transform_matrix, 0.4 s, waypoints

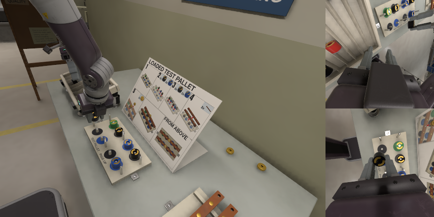R 455 -179 129, -1 40 -91, 100 1 -1, 32. L 465 51 179, -3 -55 -83, -53 -70 48, 40. Base. Camera 343 -669 514, 54 62 -57, 80 -59 11
right matrix: -0.003 1.000 -0.008 0.455 0.915 0.006 0.403 -0.179 0.403 -0.006 -0.915 0.129; gripper: 0.032
left matrix: 0.848 -0.529 -0.029 0.465 -0.456 -0.700 -0.550 0.051 0.271 0.480 -0.834 0.179; gripper: 0.040
base: 0.000 0.000 0.000

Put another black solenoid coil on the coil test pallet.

right matrix: 0.002 1.000 -0.008 0.462 0.996 -0.001 0.091 -0.257 0.091 -0.008 -0.996 0.105; gripper: 0.001
left matrix: 0.443 -0.894 0.074 0.485 -0.828 -0.439 -0.348 0.141 0.343 0.093 -0.935 0.167
